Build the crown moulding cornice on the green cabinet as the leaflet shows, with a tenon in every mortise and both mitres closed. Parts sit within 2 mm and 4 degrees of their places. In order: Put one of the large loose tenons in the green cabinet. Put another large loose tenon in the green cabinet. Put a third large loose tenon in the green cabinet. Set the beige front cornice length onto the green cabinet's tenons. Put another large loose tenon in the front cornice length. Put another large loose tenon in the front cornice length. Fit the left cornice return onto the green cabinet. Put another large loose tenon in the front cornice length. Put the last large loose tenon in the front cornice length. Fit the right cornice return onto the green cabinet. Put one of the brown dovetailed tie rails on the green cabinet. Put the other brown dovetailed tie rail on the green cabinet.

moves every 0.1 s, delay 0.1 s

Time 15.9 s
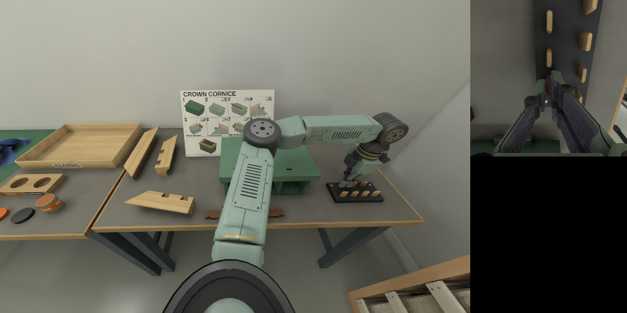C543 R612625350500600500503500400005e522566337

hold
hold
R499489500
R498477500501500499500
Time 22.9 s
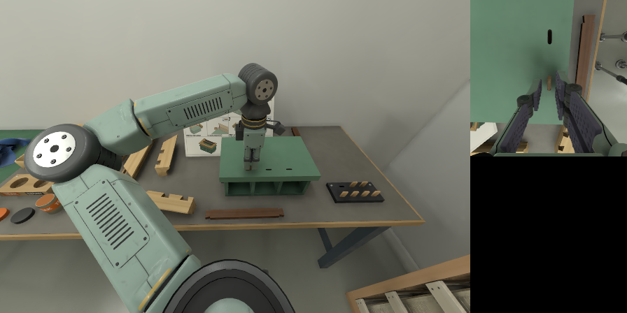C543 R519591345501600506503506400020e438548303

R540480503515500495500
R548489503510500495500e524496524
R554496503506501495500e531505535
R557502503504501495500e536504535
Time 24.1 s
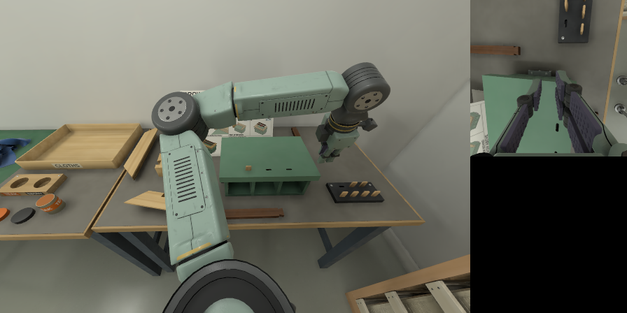C543 R580588348518595526505526404020e480547330

R551521502495501502500
R549525502493501504500
R547529503491500506500
R543533503490500508500
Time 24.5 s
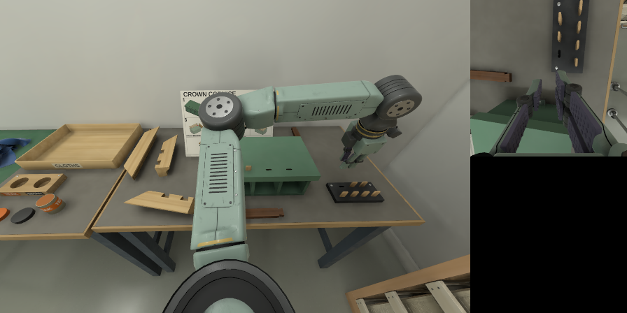C543 R604598349515597517504516401020e508551335

R539535502490500509500
R531533502491500508500
R523528501493500506500
R513524502496500504500
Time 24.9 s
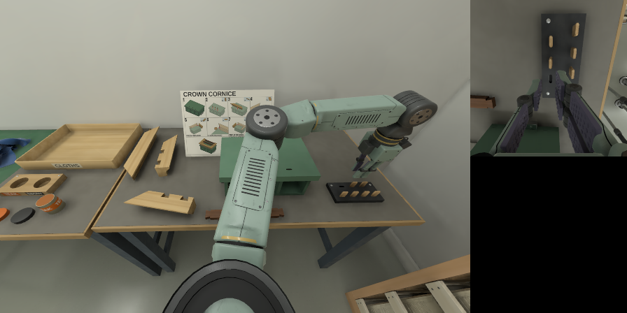C543 R619612349502600503503503400020e530559334

R507521501
R503513501
R501505500500500500500
hold
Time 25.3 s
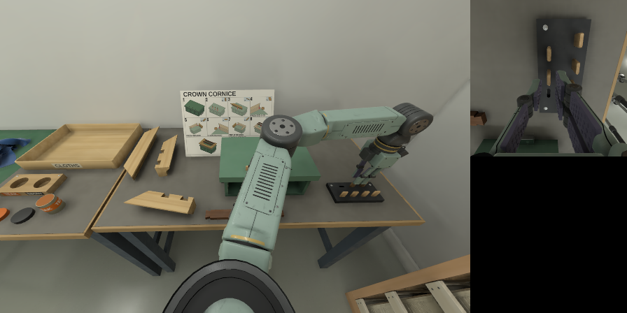C543 R622618350500600500503500400020e533562333

hold
hold
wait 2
R500507500
R500514500
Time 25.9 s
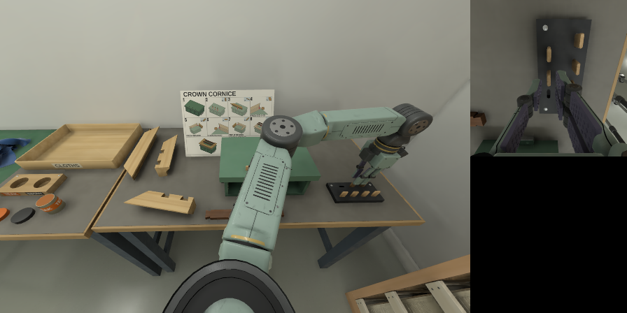C543 R622619350500600500503500400020e533562333

R500517500
R500515501
R500509500500501499500
R500504500
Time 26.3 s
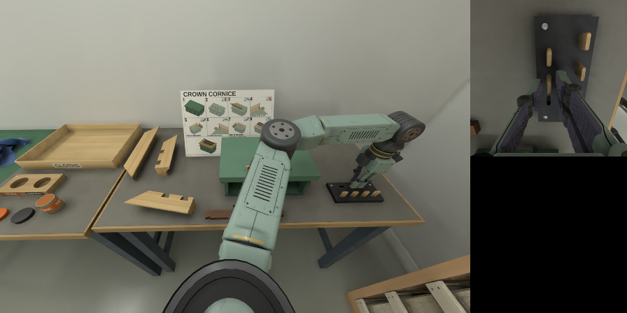C543 R622625350500600500503500400020e533565334

hold
R500500500500500500480
hold
hold
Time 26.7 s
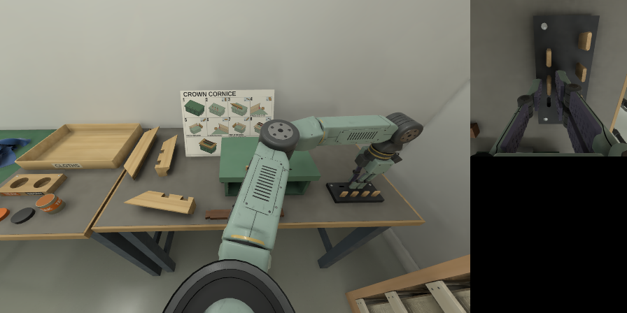C543 R622625350501600500502500400017e532565334

hold
hold
hold
hold
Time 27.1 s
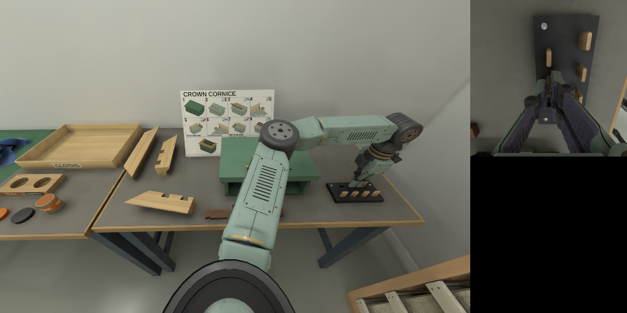C543 R622625350501600500502500400005e532565334

hold
hold
hold
R500489500
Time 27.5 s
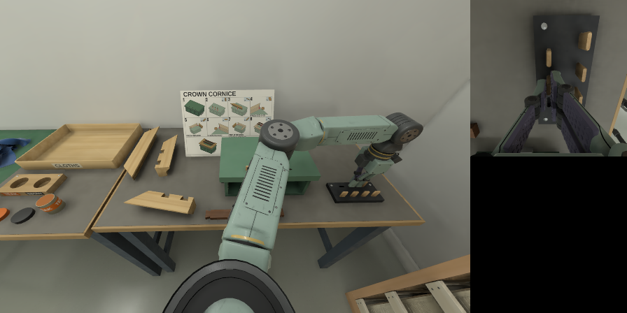C543 R622625350500600500502500400005e532565334

R499479500
R494472500503500497500
R489470500505499494500
R481464500508500491500
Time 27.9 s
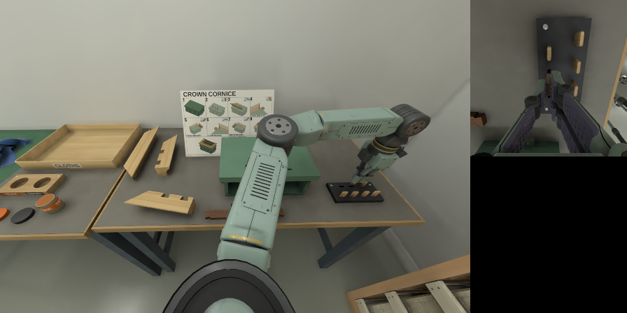C543 R620617350503600503502503400005e531562334

R475459500510500490500
R468460499510500491500
R461464499508500493500
R456471499505500496500
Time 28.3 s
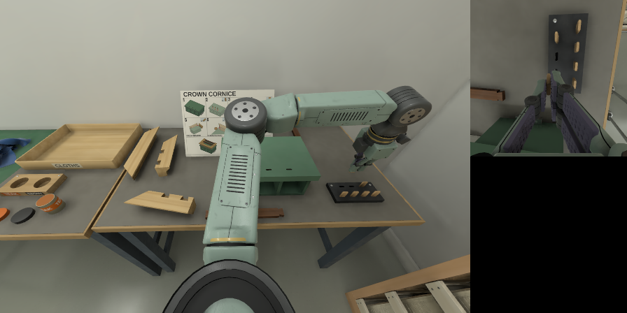C543 R609601349516597517504516401005e512552335

R452474499504500498500
R450478498502499501500e454500495
R449480498501499502500e458505495
R449484498501499503500e459502492
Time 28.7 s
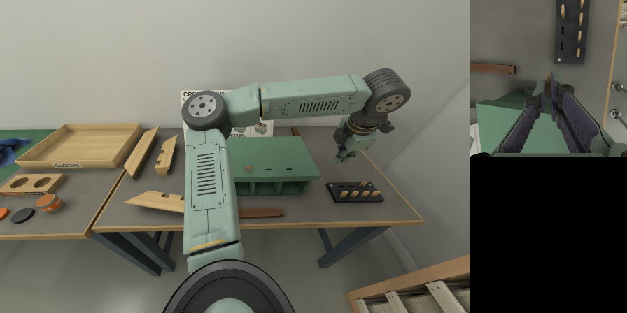C543 R587589348519596523505522403005e487548332

R447484498500500503500
R447486498499500504500
R446487498498500505500
R445490498497499505500
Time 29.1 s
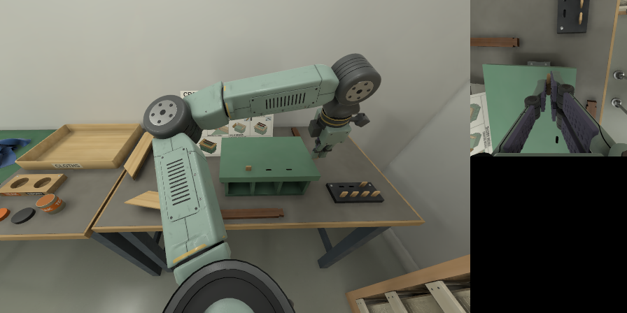C543 R568584348515596523504523403005e473548328

R445492497495499505500e462497478
R447498497491500506500e468500480
R449504497487500508500
R458512498486500508500
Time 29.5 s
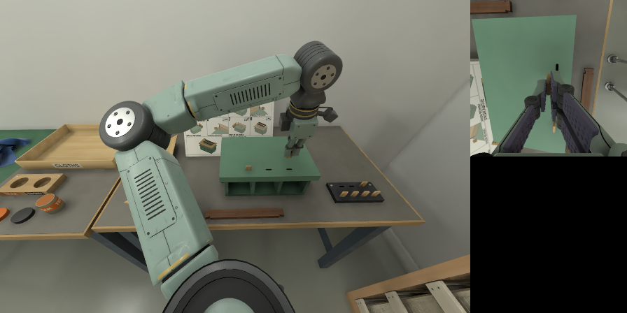C543 R546582346508598515503515401005e457547319

R470517498488500506500
R483519499492500504500e493504497
R491518500495500502500e495501497
R497512500
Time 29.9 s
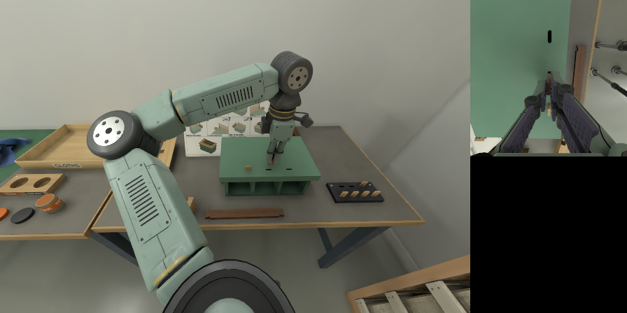C543 R535589345501600501503501400005e452550317

hold
hold
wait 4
R500501500
R500503500
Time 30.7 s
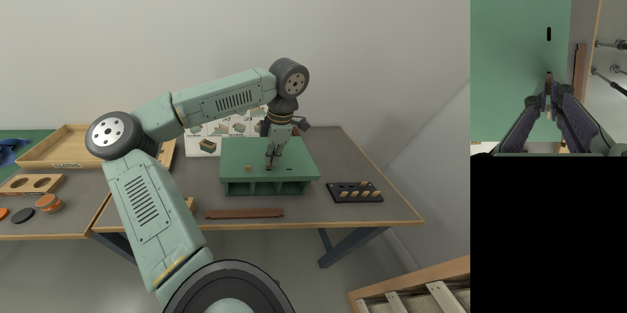C543 R534591345501600500503500400005e451551316

R500506500500500501500
R500506500
R500506500
R500506500
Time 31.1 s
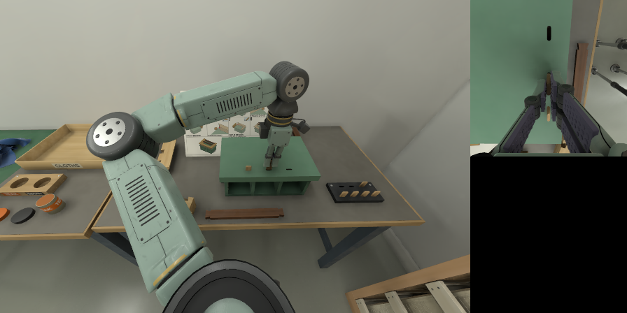C543 R534592345500600500503500400005e451551316

R500506500
R500507500
R500510500
R500510500
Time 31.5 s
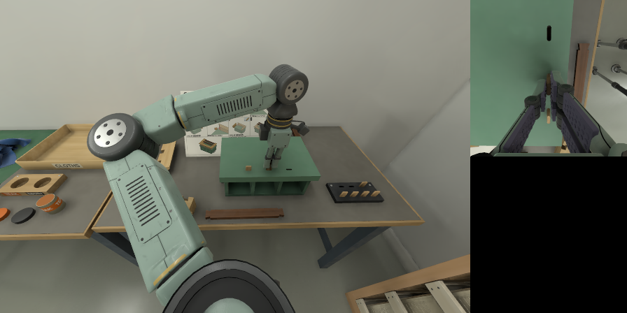C543 R534594345500600500503500400005e451552317

R500512500
R500514500
R500514500
R500516500
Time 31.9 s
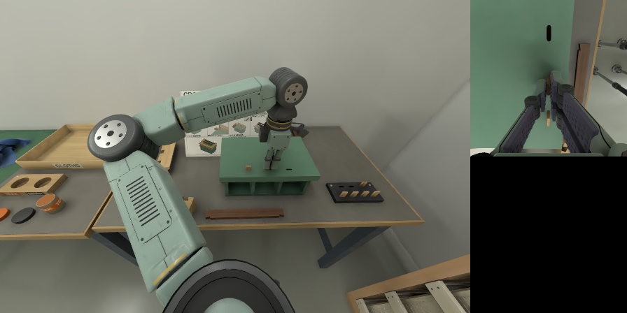C543 R535595346500600501503501400005e451553317

R500518501
R499518501
R499518501
R500517500
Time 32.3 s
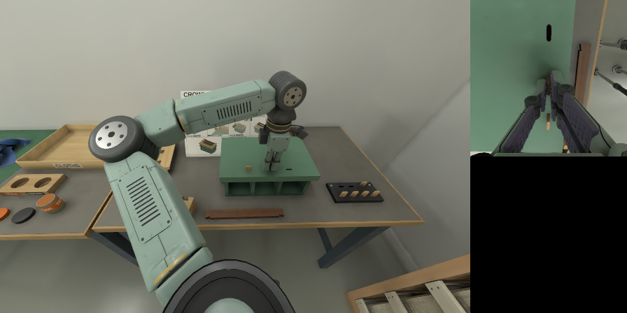C543 R535597346500600501503501400005e450554317

R500516500
hold
hold
hold
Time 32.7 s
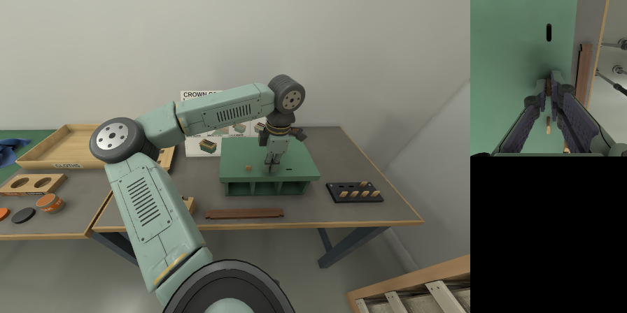C543 R535599346500600501503501400006e450554317

R499506500
R499501500500500500514
R499500500
hold
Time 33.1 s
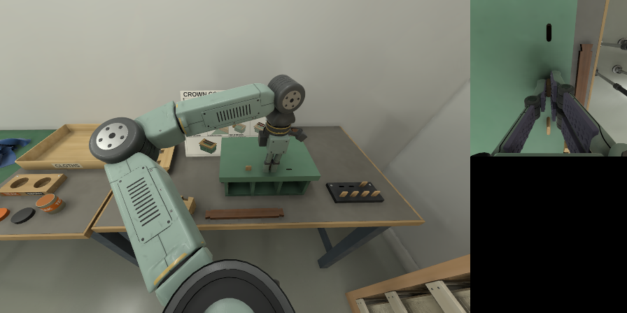C543 R534599345500600500503500400006e450554317

hold
hold
hold
R501490500
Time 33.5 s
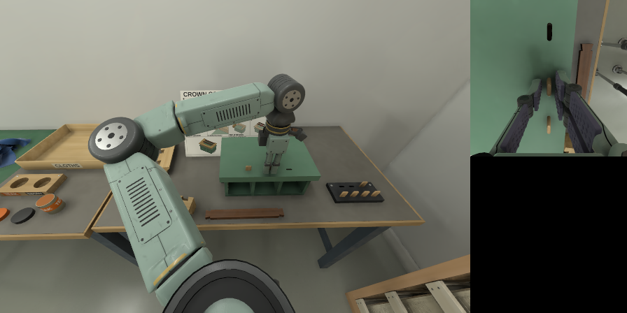C543 R534599345500600501503501400020e450554317

R504478500502500499500
R511468501509500496500
R519467501514500494500
R531474502515500493500
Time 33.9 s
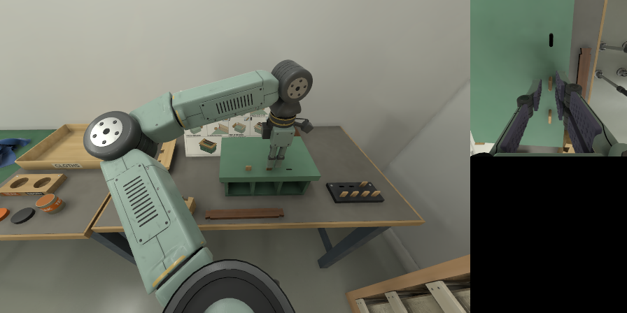C543 R537589346504600509503508400020e451550316

R541484503513500493500
R550494503509501494500
R554502503506501495500
R556508502503500495500
